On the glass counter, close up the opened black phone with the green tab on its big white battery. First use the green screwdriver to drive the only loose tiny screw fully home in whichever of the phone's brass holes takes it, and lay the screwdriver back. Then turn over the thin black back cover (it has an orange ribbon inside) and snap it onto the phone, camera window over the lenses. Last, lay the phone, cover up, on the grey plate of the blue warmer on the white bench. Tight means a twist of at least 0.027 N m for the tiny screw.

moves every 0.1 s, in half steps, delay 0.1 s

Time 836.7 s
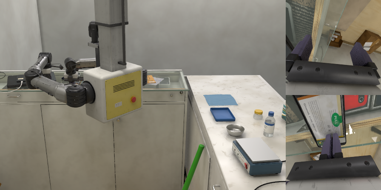C522 R375716836501600509600500496003e454674852 L334704827500600500517500401094e337669746

R499488504
R501486504
R501486504
R501490504
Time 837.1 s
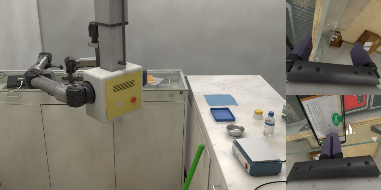C522 R375714837500600509600500496003e454673852 L334704827500600500517500401094e337669746

R499496502
hold
hold
R501500504500490500500
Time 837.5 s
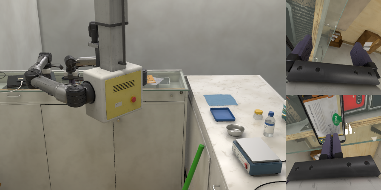C522 R374713837501600509600500496003e454672852 L334704827500600500517500401094e337669746

R504500509500476500500e511494505
R508500517500458500500e516496509
R511502520500442500500e522496510 Le500494500
R513504522500432500500
